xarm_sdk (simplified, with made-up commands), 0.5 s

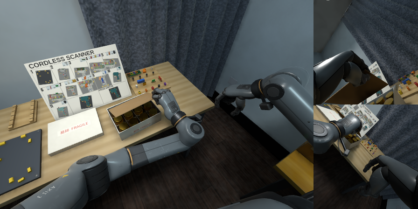R 433 -382 168, 0 -1 -100, 87 50 0, 30, tips 17 15 123, 26 78 124, 6 44 75, -13 40 66. L 564 -120 171, 81 40 -43, -40 -17 -90, 0, tips 17 -40 122, 24 -55 124, 6 -56 123, -14 -43 57. Base. Camera 127 -18 610, 66 -15 -74, -22 -97 0
right.set_servo_cartesian([433.1, -381.9, 167.7, -179.8, 0.3, 119.8])
right.set_gripper_position(261)
right.move_thumb(16.7, 14.8, 123.4)
right.move_index(26.4, 78.2, 124.5)
right.move_middle(5.6, 43.5, 74.6)
right.move_ring(-13.1, 40.1, 66.3)
left.set_servo_cartesian([564.1, -120.2, 171.1, -115.7, 1.2, -64.1])
left.set_gripper_position(0)
left.move_thumb(16.6, -40.1, 122.1)
left.move_index(24.2, -54.5, 124.2)
left.move_middle(5.6, -55.7, 123.3)
left.move_ring(-13.6, -43.0, 56.5)
base.move(0.0, 0.0, 0.0)

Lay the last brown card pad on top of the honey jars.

right.set_gripper_position(265)
right.move_thumb(16.6, 14.4, 123.4)
right.move_index(26.1, 78.1, 124.5)
right.move_middle(5.6, 43.6, 74.5)
right.move_ring(-13.3, 40.1, 66.4)
left.set_servo_cartesian([556.2, -118.7, 145.1, -119.5, 1.7, -66.5])
left.set_gripper_position(3)
left.move_thumb(17.7, -48.2, 119.5)
left.move_index(23.2, -47.0, 121.0)
left.move_middle(5.6, -51.4, 121.2)
left.move_ring(-13.5, -43.1, 56.6)
